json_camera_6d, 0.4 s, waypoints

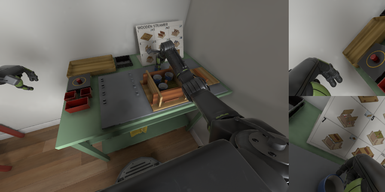R 106 -232 790, 0 63 77, -7 -77 63, 38, tips 15 10 124, 15 83 125, 6 44 74, -10 40 66, -21 39 59. L -525 -59 469, -19 38 91, 13 92 -36, 32, tips 15 -23 125, 24 -71 125, 6 -70 125, -10 -40 66, -22 -39 60. Base. Head -19 51. Camera 520, 0 -63 -77
{"right": {"position": [0.106, -0.232, 0.790], "rotation": [-0.997, 0.058, -0.044, -0.073, -0.771, 0.633], "gripper": 0.038, "thumb": [0.015, 0.010, 0.124], "index": [0.015, 0.083, 0.125], "middle": [0.006, 0.044, 0.074], "ring": [-0.010, 0.040, 0.066], "little": [-0.021, 0.039, 0.059]}, "left": {"position": [-0.525, -0.059, 0.469], "rotation": [0.974, -0.047, 0.222, 0.127, 0.924, -0.362], "gripper": 0.032, "thumb": [0.015, -0.023, 0.125], "index": [0.024, -0.071, 0.125], "middle": [0.006, -0.070, 0.125], "ring": [-0.010, -0.040, 0.066], "little": [-0.022, -0.039, 0.060]}, "base": [0.000, 0.000, 0.000], "head": [-0.334, 0.882]}

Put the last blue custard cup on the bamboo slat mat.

{"right": {"position": [0.106, -0.231, 0.790], "rotation": [-0.997, 0.057, -0.045, -0.073, -0.771, 0.632], "gripper": 0.033, "thumb": [0.015, 0.014, 0.124], "index": [0.015, 0.080, 0.125], "middle": [0.006, 0.044, 0.074], "ring": [-0.010, 0.040, 0.066], "little": [-0.021, 0.040, 0.059]}, "left": {"position": [-0.525, -0.059, 0.469], "rotation": [0.974, -0.047, 0.222, 0.127, 0.924, -0.362], "gripper": 0.032, "thumb": [0.015, -0.023, 0.125], "index": [0.024, -0.071, 0.125], "middle": [0.006, -0.071, 0.125], "ring": [-0.010, -0.040, 0.065], "little": [-0.021, -0.039, 0.059]}, "base": [0.000, 0.000, 0.000], "head": [-0.333, 0.882]}
